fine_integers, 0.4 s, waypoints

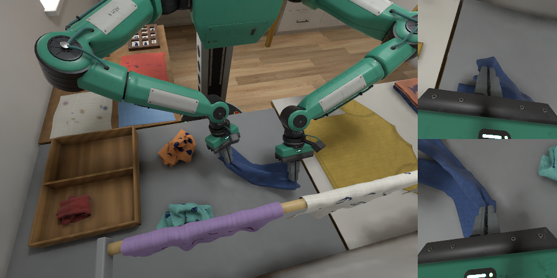R 547 -123 83, 43 18 -88, 41 -91 1, 4. L 664 77 85, 64 0 -77, 1 -100 1, 3. Base. Camera 826 -283 719, -50 15 -85, 24 97 3
54708,-12316,8341,-28959,-6279,-7207,355,66355,7710,8490,29510,140,10662,286,0,0,0

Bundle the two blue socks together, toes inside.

52122,-11284,5137,-28956,-6286,-7207,51,63856,9381,5510,29505,138,10667,0,2,0,-1
